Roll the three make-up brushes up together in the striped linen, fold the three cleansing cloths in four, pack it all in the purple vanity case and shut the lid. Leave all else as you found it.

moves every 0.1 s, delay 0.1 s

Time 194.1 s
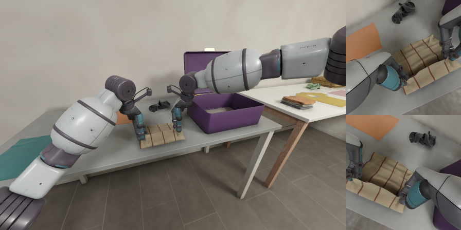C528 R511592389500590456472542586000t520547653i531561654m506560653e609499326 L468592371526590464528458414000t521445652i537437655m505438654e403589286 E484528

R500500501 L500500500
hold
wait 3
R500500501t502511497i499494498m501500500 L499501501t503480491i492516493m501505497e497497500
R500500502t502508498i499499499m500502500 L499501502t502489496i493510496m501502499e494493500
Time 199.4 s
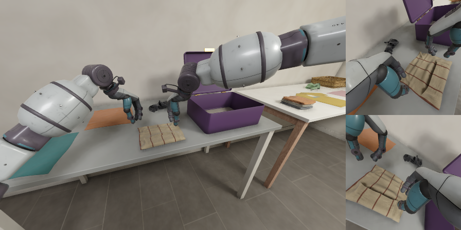C528 R506580388500600490468509594028t522534653i529582654m506583654e614489319 L456577389520596481469488406028t521466653i529418654m506417655e390571284 E484528

R498500487508499501500e511502495 L494500506508515497500
R498500486508500501500e509500495 L493499507508514497500
R499502485508500502500 L494501506507514497500
R499501485508499503500 L495501507507514497500
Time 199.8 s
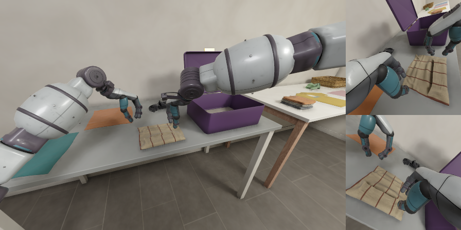C528 R506580383499600503467497594028t522534653i529582654m506583654e618490317 L454577392520597488449500414028t521466653i529418654m506417655e390573283 E484528

R498502485508499503500 L495500507508514497500
R498502484508500503500 L495500507508514497500
R498503483508500503500 L494501508508514497500
R497504483508499503500 L494502508507514497500
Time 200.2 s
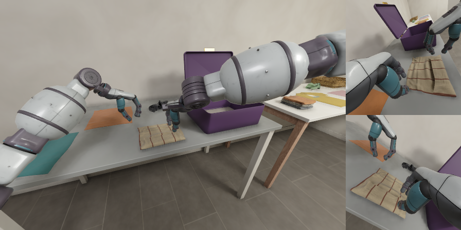C528 R505580377494599515467484593028t522534653i529582654m506583654e622492316 L452577395523597495433512427028t521466653i529418654m506417655e391575283 E484528

R497506483508500502500 L494502508507514498500
R498506482508500503500 L495502508508515498500
R497506482508500503500 L495502508508515497500
R497507481508499503500 L494502508507514497500
